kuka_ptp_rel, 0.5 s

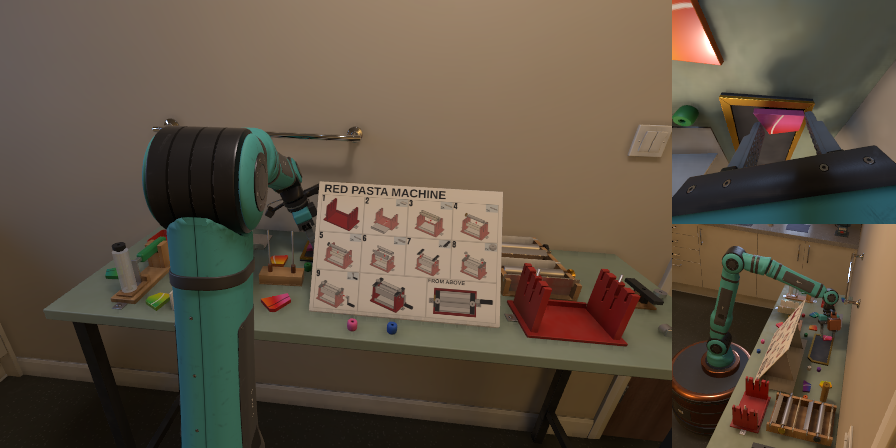R joints 18 6 103 -23 66 84, 672 -277 872, -2 -37 -93, 100 -5 0, 57. Base. Camera -240 -58 1343, 87 -28 -41, -29 -96 3

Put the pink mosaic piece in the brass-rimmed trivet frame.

PTP_REL {A1 -0.17, A2 0.23, A3 0.18, A4 -0.08, A5 -0.32, A6 0.33}
GRIP(53.3)
